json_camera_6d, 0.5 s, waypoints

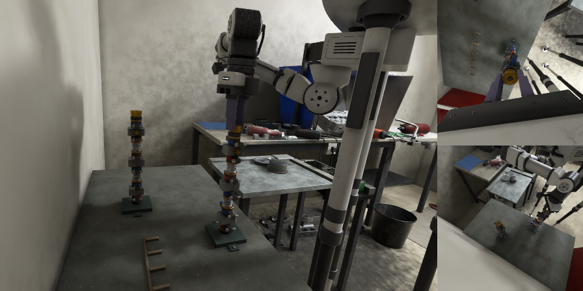R 41 -52 588, -8 97 25, 60 -15 79, 31. Base. Camera 1167, 8 -97 -25
{"arm": {"position": [0.041, -0.052, 0.588], "rotation": [-0.797, -0.212, 0.565, 0.598, -0.154, 0.786], "gripper": 0.031}, "base": [0.000, 0.000, 0.000]}

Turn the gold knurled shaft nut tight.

{"arm": {"position": [0.041, -0.052, 0.588], "rotation": [-0.789, -0.215, 0.575, 0.609, -0.150, 0.779], "gripper": 0.055}, "base": [0.000, 0.000, 0.000]}
